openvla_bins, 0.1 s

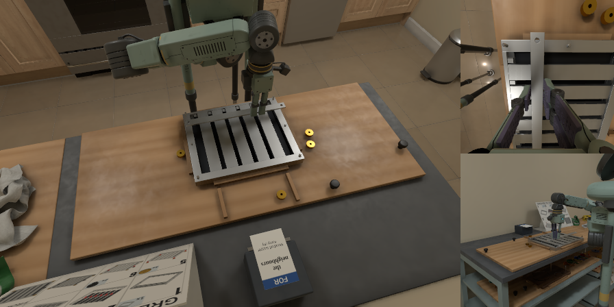R 81 -145 802, 2 56 83, 23 80 -55, 21. Base. Camera 1556, -1 -55 -84

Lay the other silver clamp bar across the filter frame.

125 119 136 128 128 128 27 128 128 128
